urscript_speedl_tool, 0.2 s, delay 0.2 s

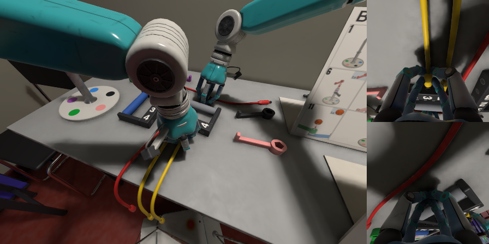R 77 279 354, -24 94 -22, -47 -32 -83, 1, tips 0 -7 122, 8 0 123, 0 7 121, -8 0 122. L -2 272 184, 12 99 12, -94 15 -30, 16, tips 0 14 122, 12 0 122, 0 -16 122, -17 0 122. Base. Head -8 48. Camera 295, 0 74 67, 100 0 0

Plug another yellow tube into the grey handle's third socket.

speedl(in_tool([0.003, 0.012, 0.004, 0.00, 0.00, 0.00]), a=5) # right
rq_move(255) # right
set_thumb([0.000, 0.000, 0.000]) # right
set_index([0.000, 0.000, 0.000]) # right
set_middle([0.000, 0.000, 0.000]) # right
set_ring([0.000, 0.000, 0.000]) # right
speedl(in_tool([-0.011, -0.012, 0.004, 0.00, 0.00, 0.00]), a=5) # left
rq_move(253) # left
set_thumb([0.000, 0.000, 0.000]) # left
set_index([0.000, 0.000, 0.000]) # left
set_middle([0.000, 0.000, 0.000]) # left
set_ring([0.000, 0.000, 0.000]) # left
set_base([0.000, 0.000, 0.00])
set_head([0.00, 0.00])
